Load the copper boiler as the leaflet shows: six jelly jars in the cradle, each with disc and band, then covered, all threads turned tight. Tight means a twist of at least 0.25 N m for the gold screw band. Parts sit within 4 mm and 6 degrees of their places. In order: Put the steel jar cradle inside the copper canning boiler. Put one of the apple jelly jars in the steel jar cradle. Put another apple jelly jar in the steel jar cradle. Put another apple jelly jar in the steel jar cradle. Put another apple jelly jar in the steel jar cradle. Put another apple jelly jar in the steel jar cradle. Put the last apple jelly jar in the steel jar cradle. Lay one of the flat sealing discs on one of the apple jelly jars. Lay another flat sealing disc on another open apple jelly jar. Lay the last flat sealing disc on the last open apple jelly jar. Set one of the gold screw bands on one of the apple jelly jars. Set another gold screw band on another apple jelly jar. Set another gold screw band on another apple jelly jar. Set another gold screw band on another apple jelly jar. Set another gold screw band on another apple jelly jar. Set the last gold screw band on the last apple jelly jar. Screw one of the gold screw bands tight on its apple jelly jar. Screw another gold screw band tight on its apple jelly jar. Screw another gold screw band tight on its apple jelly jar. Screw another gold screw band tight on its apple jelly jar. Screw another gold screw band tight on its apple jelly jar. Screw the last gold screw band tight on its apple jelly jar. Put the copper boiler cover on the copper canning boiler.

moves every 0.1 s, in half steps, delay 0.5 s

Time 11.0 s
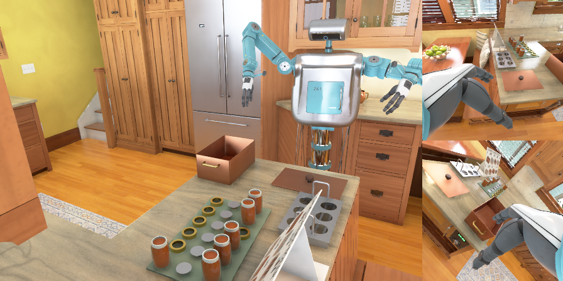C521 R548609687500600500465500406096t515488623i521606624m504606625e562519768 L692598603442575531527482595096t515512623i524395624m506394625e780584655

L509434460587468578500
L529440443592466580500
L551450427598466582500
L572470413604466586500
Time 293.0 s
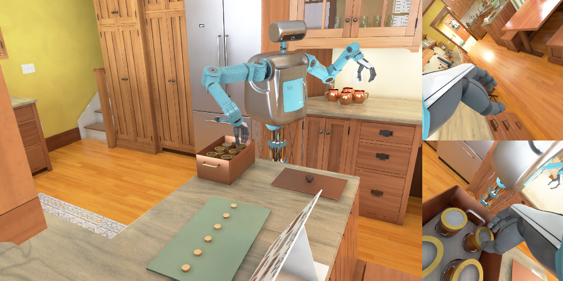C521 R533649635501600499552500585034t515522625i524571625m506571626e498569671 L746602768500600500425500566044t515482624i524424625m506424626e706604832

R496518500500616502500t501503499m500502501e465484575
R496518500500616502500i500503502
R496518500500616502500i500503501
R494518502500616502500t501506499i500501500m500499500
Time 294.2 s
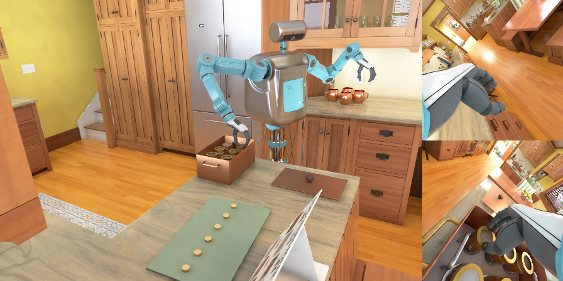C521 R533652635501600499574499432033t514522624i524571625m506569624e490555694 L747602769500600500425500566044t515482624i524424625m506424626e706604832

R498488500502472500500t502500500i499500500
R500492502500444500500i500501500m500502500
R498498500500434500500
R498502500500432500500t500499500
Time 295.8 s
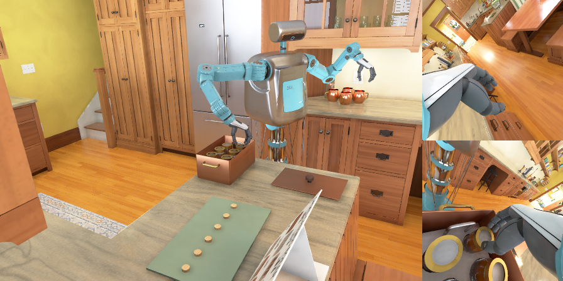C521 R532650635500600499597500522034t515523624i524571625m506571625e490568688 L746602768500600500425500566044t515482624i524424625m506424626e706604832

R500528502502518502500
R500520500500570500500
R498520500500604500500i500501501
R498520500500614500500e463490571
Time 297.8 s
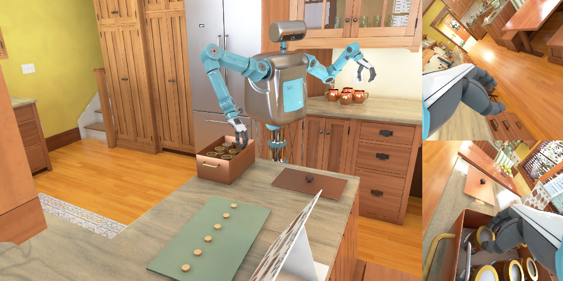C521 R532652635500600499541499409033t514523625i524570626m507572625e498542684 L747602769500600500425500566044t515482624i524424625m506424626e706604832

R498498502500436500500t499499500m500498500
R496502500500436500500i500497500e442576583
R498502500500438500500
R504498500500438498500e471576537
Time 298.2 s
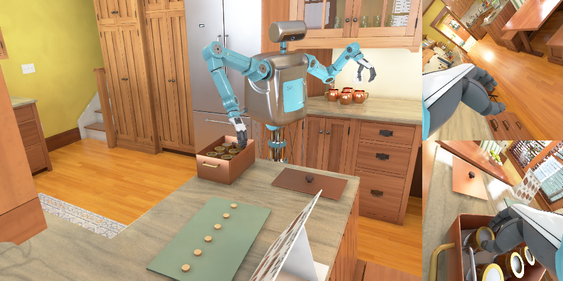C521 R533651635500600500531500405036t516523625i523575626m507573626e502538679 L746602768500600500425500566044t515482624i524424625m506424626e706604832

R502500500502428500500
R502500500502408500500
R500500500500394500500
R502500500500388500500
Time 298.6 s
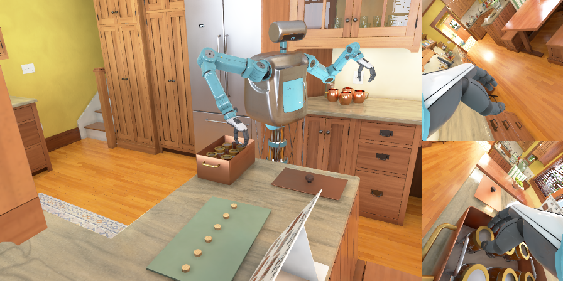C521 R532651635500600500569500428034t516523624i524572626m507571626e493547692 L746602768500600500425500566044t515482624i524424625m506424626e706604832

R502500500502388500500
R502500500502386500500e536506409
R502500500500386502500
R502502500500386502500
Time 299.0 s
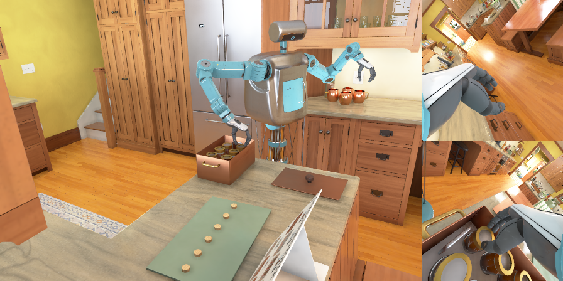C521 R532650635500600500598500478034t515523624i524571626m507571626e489563695 L746602768500600500425500566044t515482624i524424625m506424626e706604832

R500508500502408502500
R500522500502450502500
R500528502
R500520500
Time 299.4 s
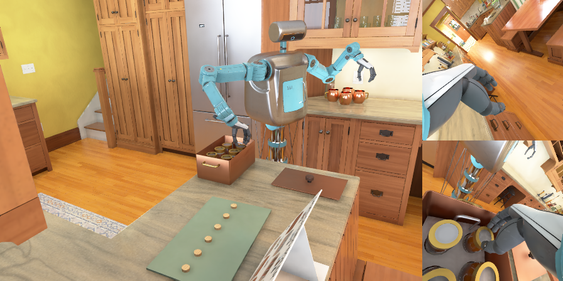C521 R532650635501600499583500556034t515523624i524571626m507571626e493569679 L746602768500600500425500566044t515482624i524424625m506424626e706604832

hold
R498520498
Ri500502501m500503501
R498520498498506502500t499502500
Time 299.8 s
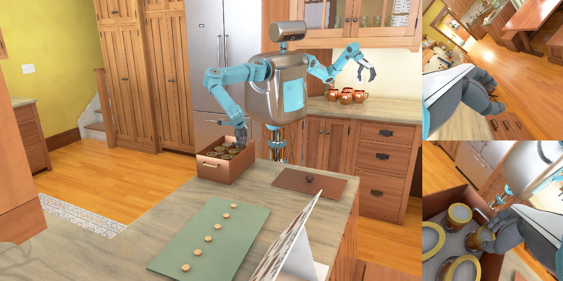C521 R533652635501600500543499590034t516522625i524571625m507571625e500571667 L747602768500600500425500566044t515482624i524424625m506424626e706604832

R498520498498542502500
R498520498496584502500i500503501m500504501
R498520500496608502500t500503499e463486563
R498520498498616502500e461486577
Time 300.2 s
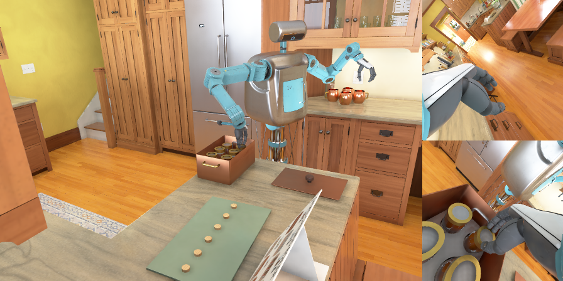C521 R533652636501600501543499590034t515521625i524570625m506570625e500571666 L747603769500600500425500566044t515482624i524424625m506424626e706604832

R498520498498616502500i500503501e464482581
R498518498498616502500i500504501m500504501e473474575
R498518500500616502500t501503500
R498518500500614502500
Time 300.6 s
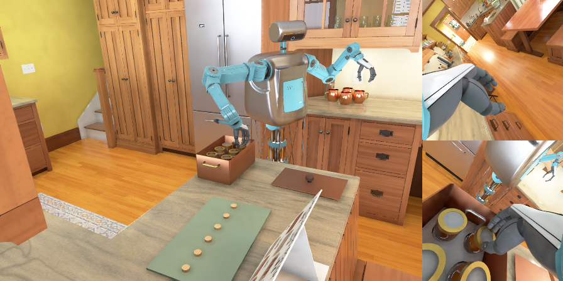C521 R533652636500600501574499568034t514522625i524570625m506570625e498569670 L747603769500600500425500566044t515482624i524424625m506424626e706604832

R498518500500604502500t502503500m500504502
R498518500500592502500m499504502
R498516498502586502500
R500516498502584502500t502502500i501503501
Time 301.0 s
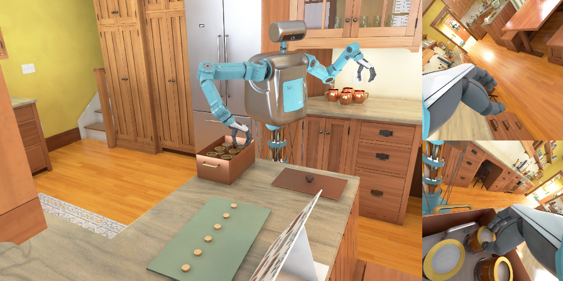C521 R533652635501600500600499492034t514522624i524571625m506571625e491565686 L747602769500600500425500566044t515482624i524424625m506424626e706604832

R500516498502586500500t502501500m500503502
R498510500502572502500i501503501
R498496502502540502500
R498490500502500500500
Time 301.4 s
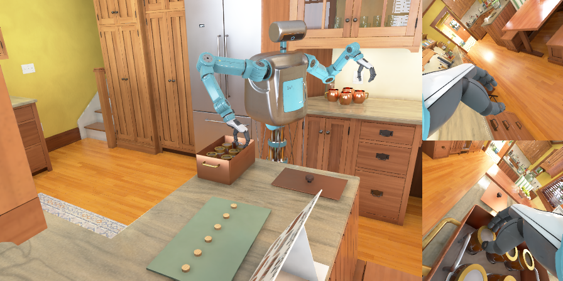C521 R533652636501600499571499429034t514523624i523572625m506572625e490554694 L747603769500600500425500566044t515482624i524424625m506424626e706604832

R500490498500464500500t500499500i500499500m500501501
R500494500500442500500t499499500m500498499
R500498502502434500500i499497499m500497498
R496500502502434500500
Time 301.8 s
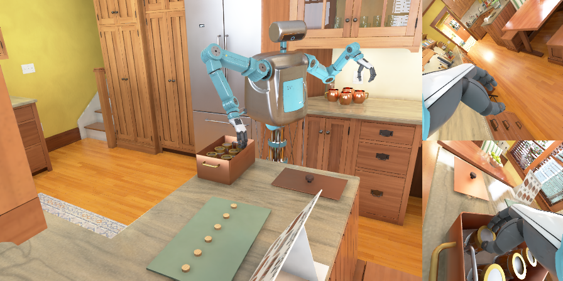C521 R533652635500600499526499403034t515523624i524572626m506572626e499541681 L747603769500600500425500566044t515482624i524424625m506424626e706604832

R498502502500434500500
R500502502500432500500e471584539
R502500500502420500500
R504500498502402500500
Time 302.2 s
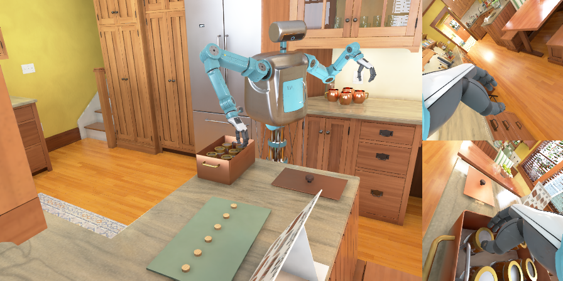C521 R533651635500600499551499414035t516523624i524573626m506573626e498541685 L747602768500600500425500566044t515482624i524424625m506424626e706604832

R502500498500392500500
R502498500500388500500
R502498500502386500500
R502500500502386500500
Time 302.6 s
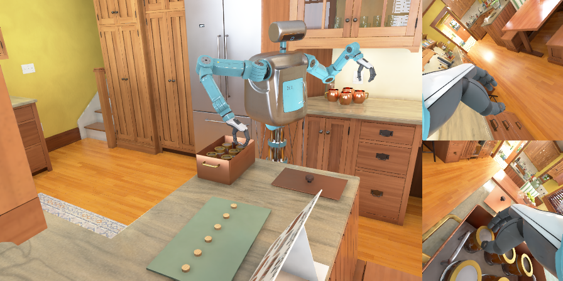C521 R532651636500600499586500449033t516523624i523571625m506571625e489558698 L746602769500600500425500566044t515482624i524424625m506424626e706604832

R502500500502386500500
R502500500500388502500
R502512500500420502500
R502528500
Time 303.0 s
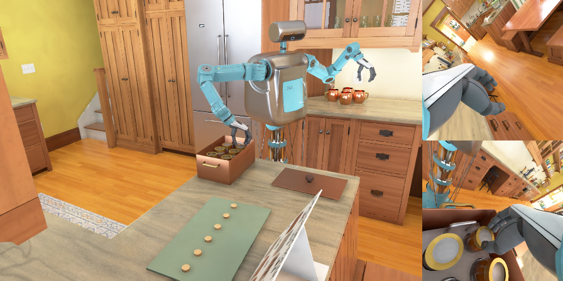C521 R532651635500600499594500534033t516523624i523571625m506571625e492570683 L746602768500600500425500566044t515482624i524424625m506424626e706604832

R502528502502520502500
R500520500500568502500
R500520500500596500500i500502501m500501501
R498520498500604500500e465494565
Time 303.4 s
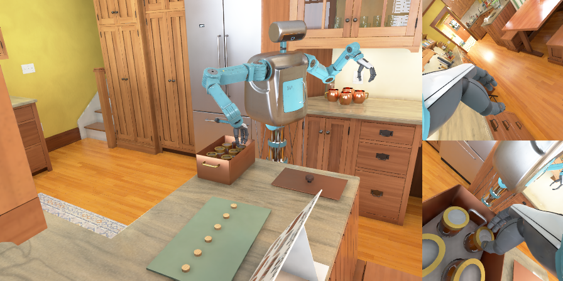C521 R532651635501600499550500586033t516523624i523571625m506571625e497571671 L746602768500600500425500566044t515482624i524424625m506424626e706604832

R498520498500606500500i500503501e467492571
R498518498500606500500i500504501
R498518500500606500500
R498518500500606500500i500505502
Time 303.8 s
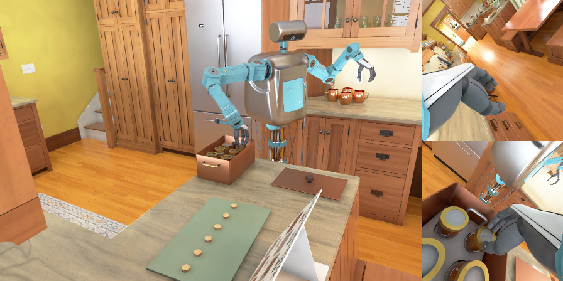C521 R533653636500600500569500573033t515522624i524569625m506571624e498571670 L747602769500600500425500566044t515482624i524424625m506424626e706604832

R498518500500606500500m500502502
R498518500502604500500t502501501i501506502
R498508500502576500500t502501501m500503501
R498494500m500503501
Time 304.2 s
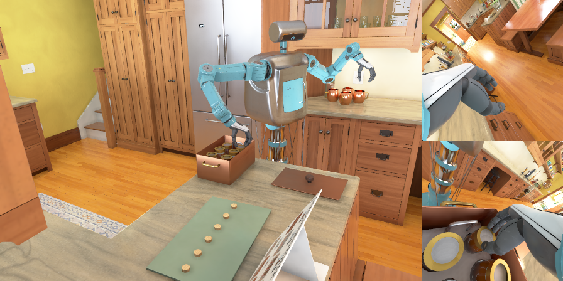C521 R533653635500600500600500507033t515522624i524569625m506571625e491568685 L747603769500600500425500566044t515482624i524424625m506424626e706604832

R500490498500484500500i501505501e498504506
R500492498500440500500t499499500i500501500e490546506
R500496502500412500500i500497499m500499499e492562486
R502498500500402500500t499499499i499497499
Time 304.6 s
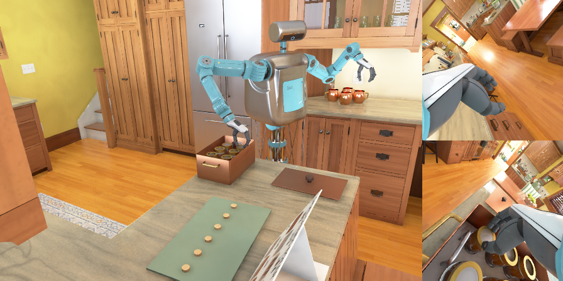C521 R533653635500600499579500439032t514523624i524570626m507571626e489559695 L747602769500600500425500566044t515482624i524424625m506424626e706604832

R502500498500398500500
R500500500502396500500
R500500500502396502500i500499500
R502500500500398502500
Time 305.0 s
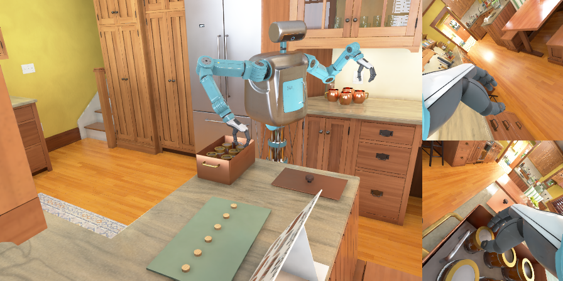C521 R532651635500600500590500457036t516523625i524574627m506573626e489559696 L746602768500600500425500566044t515482624i524424625m506424626e706604832

R502500500500398502500
R500502502500396502500
R500502500500418502500
R500502500502460502500
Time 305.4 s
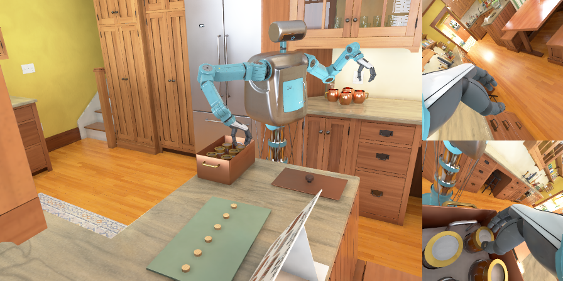C521 R532651635501600500596499529035t515522624i523572626m507572625e491568685 L746602768500600500425500566044t515482624i524424625m506424626e706604832

hold
R500500502
R502500500500500500500
R500504500
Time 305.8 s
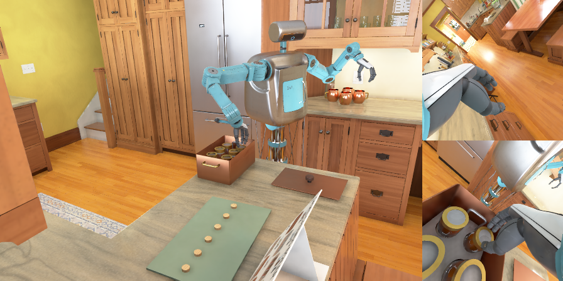C521 R533651635501600499552500585035t515522624i524571626m507572625e498570670 L746602768500600500425500566044t515482624i524424625m506424626e706604832

R500516500
R500528502500506500500
R500522502500540500500
R498520500498578500500i500501500
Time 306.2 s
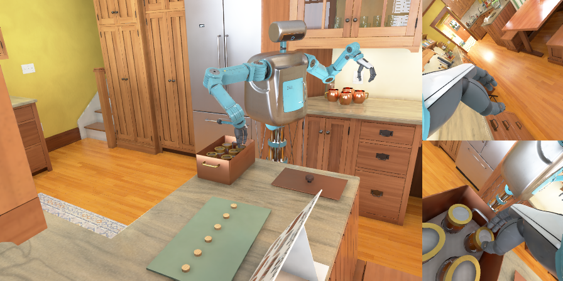C521 R532651635500600500543500590035t515522624i524571626m507572625e500571667 L746602768500600500425500566044t515482624i524424625m506424626e706604832

R496520498498598502500
R496518498498602502500t501503500i500503501
R496518498498604502500
R496518498498600502500m500502502
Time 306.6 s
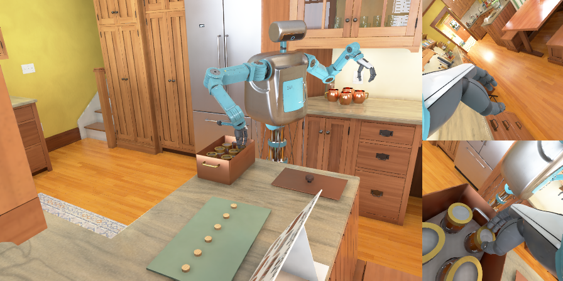C521 R533653636500600501547499588035t515521624i524570625m507571625e500571667 L747602769500600500425500566044t515482624i524424625m506424626e706603832

R492522500500578502500t502504501i500504502
R490528502500556502500
R488530502500544504500t503504500
R488534502500546504500i500504501
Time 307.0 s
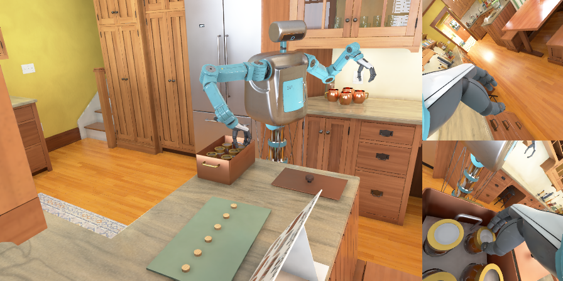C521 R533653636501600501592499539035t514520624i524569624m506571624e494568676 L747603769500600500425500566044t515482624i524424625m506424626e706604832

R488534500502560504500
R488534500502574506500t505503499i499504501
R490534500504584506500i499504501
R490532500504584504500t505503499
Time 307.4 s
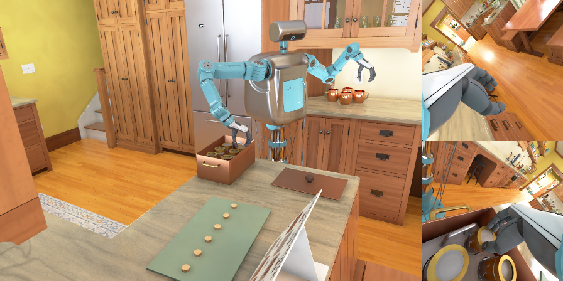C521 R533653636502600500599498489034t513522625i524570625m507572625e490564688 L747603769500600500425500566044t515482624i524424625m506424626e706604832

R488526502504570504500t505502500m499499502
R488518502506554504500m499498502e531446443
R492512502506544504500
R496506502506540504500e539454435
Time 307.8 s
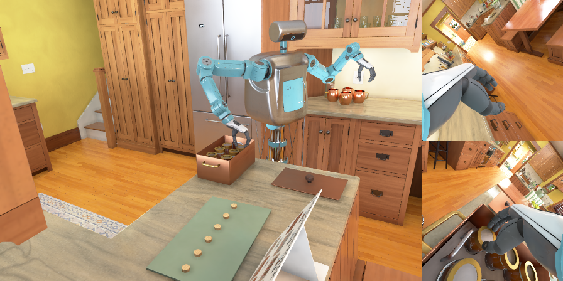C521 R533653636502600498585497447034t514523624i524571625m507573625e489560695 L747603769500600500425500566044t515482624i524424625m506424626e706604832

R496506504506526504500i500501500m500498501
R496508504504510502500t500502500i500498500
Rt498499500i500497499m500498500
Rt497498500
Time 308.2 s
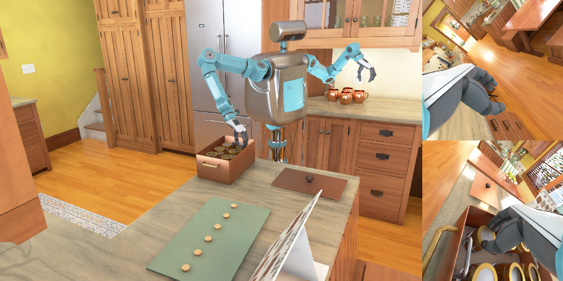C521 R532653636502600498553497415035t517523624i523573626m506573626e493548691 L747603769500600500425500566044t515482624i524424625m506424626e706604832

R496508502m499497500
Re510496484
Rm499496499e516490474
Re519488470
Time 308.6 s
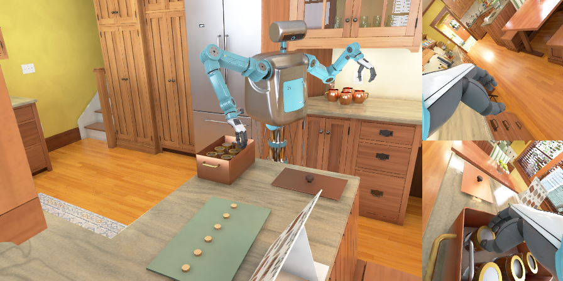C521 R532653636500600499540499408033t518524624i523573626m506573626e497542684 L747602768500600500425500566044t515482624i524424625m506424626e706604832

Re521488468
R498506502502502500500m500498500e523488468
Re525488466
Ri501500500e527488465
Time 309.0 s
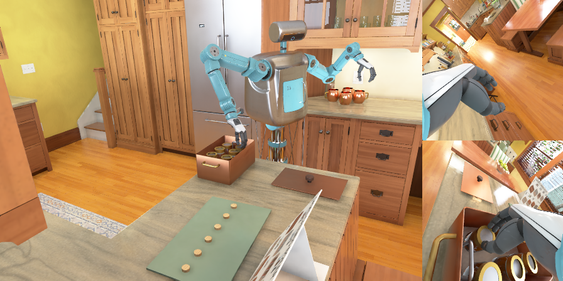C521 R532653636500600499540499408034t516523624i523571625m506572626e498542683 L747602768500600500425500566044t515482624i524424625m506424626e706604832

Rm501499500e527490465
R502506500
R506506500i500500501m501500500
R508506500
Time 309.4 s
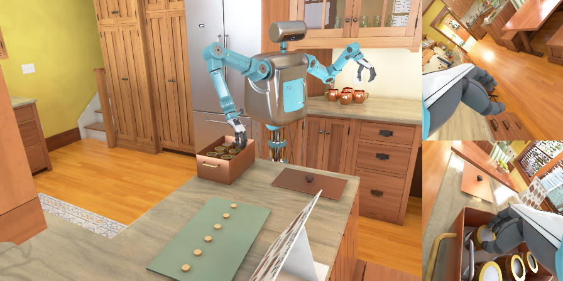C521 R532653636500600499540499408033t516522624i523571625m506570625e502539678 L747602768500600500425500566044t515482624i524424625m506424626e706604832

R508504502m500501501
R506492502
R502478500m500502500
R492478486500494500500m500501500
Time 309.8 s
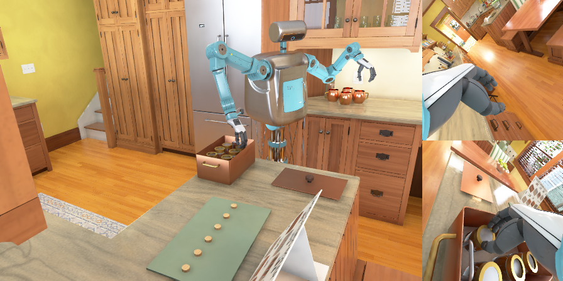C521 R532653636500600499539499408033t516522624i524571625m507569625e507537672 L746602768500600500425500566044t515482624i524424625m506424626e706604832

R485488470500486498500
R479498462500482498500i500500499
R477500462500482500500e453540545
R477500464500484502500e463538535
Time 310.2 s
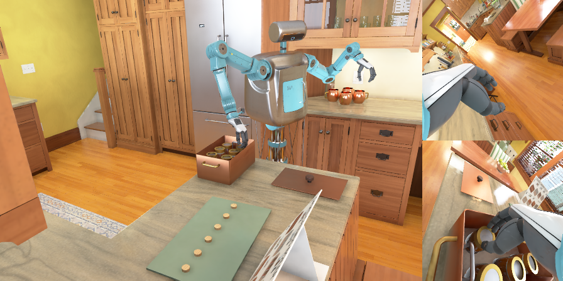C521 R533652636500600500539500408033t515523624i524571626m507570626e507536672 L746602768500600500425500566044t515482624i524424625m506424626e706604832

R483500472500488502500e486522508
R484500476500490502500e508502482
R486500478500490500500
R486500480500490500500
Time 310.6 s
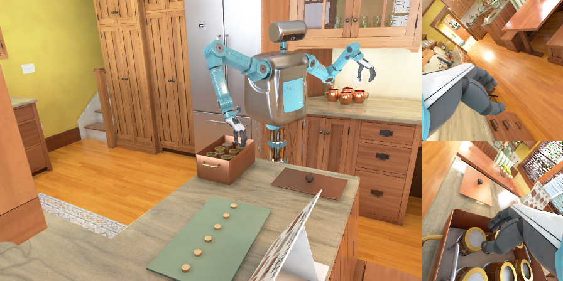C521 R530649630501600500548499412034t515523624i524571625m507571626e503537677 L746602768500600500425500566044t515482624i524424625m506424626e706604832

R488500480500490500500
R488500480500492500500
R488500480500490500500
R492500482498464500500
